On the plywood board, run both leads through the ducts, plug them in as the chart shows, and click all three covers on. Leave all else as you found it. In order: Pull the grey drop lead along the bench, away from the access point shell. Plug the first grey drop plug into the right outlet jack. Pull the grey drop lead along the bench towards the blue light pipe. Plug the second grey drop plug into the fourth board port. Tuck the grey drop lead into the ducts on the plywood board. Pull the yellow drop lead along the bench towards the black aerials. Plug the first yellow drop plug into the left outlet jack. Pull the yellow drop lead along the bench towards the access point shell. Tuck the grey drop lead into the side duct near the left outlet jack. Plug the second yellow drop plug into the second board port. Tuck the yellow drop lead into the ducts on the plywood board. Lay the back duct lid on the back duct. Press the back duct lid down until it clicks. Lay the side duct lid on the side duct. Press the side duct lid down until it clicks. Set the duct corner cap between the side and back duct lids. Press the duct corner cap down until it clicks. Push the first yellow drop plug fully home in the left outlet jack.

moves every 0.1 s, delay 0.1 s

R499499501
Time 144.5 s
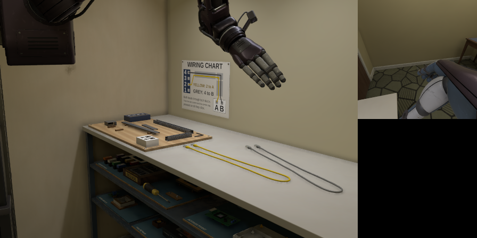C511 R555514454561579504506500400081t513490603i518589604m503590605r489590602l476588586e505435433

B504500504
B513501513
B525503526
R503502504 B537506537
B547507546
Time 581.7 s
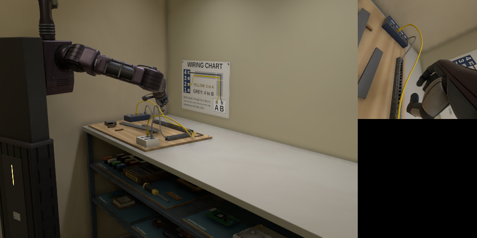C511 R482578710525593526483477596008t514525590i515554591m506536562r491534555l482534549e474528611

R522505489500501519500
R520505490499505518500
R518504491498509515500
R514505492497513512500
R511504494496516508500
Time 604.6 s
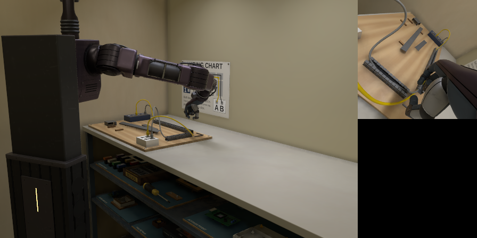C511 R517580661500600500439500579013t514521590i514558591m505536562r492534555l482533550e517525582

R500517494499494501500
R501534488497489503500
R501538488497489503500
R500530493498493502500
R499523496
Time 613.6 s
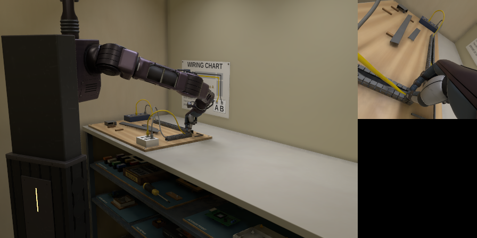C511 R514594669487599494456500590000t518531605i517545604m506536563r492534555l482533550e512532592

hold
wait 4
R492501495499498501500
R485502490499497502500
R481502486499497502500
R479500485499499503500
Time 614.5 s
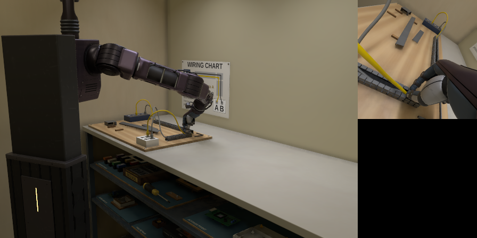C511 R511595667486599493454500589000t518532605i517546606m506536563r492534555l482533550e513533590

R479500484498500503500
R479500485498500503500e505495486
R479500485498500504500
R479499486498500504500t501500500
R480500486498500504500
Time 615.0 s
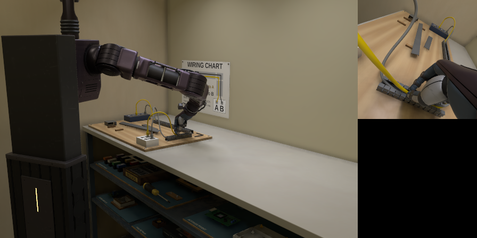C511 R500595659480597490453500588000t517532605i517546606m506536563r492534555l482533550e515531582

R480500486498500505500
R481500487498500505500
R482500488498500504500t502500500
R488500492498499502500
R494500496
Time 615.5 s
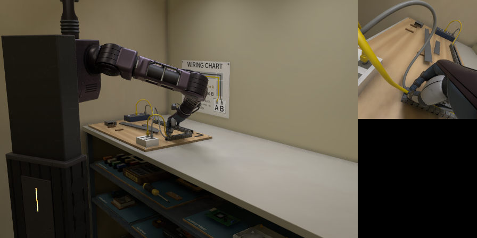C511 R490595652473595486453500588000t516533605i517546606m506536563r492534555l482533550e516531577

Rt504499501
Rt502499500
Rt503499500
hold
Rt501500500
R496499497
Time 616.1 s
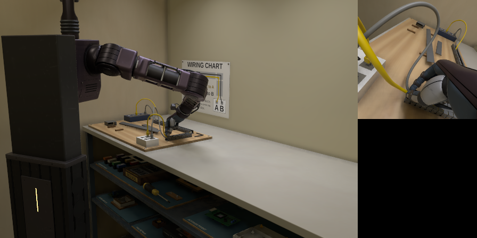C511 R490595652473595485453500588000t518532605i517546606m506536563r492534555l482533550e516531577

R492500494t500501500
R491502492
R493504492
R497505493
R499506493
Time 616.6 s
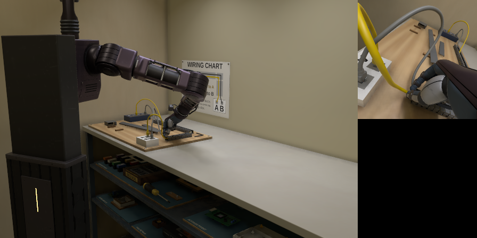C511 R487596649473595485453500588000t517532605i517546606m506536563r492534555l482533550e516531575

R501504493
R503502493
R502501494
Rt500499500
hold
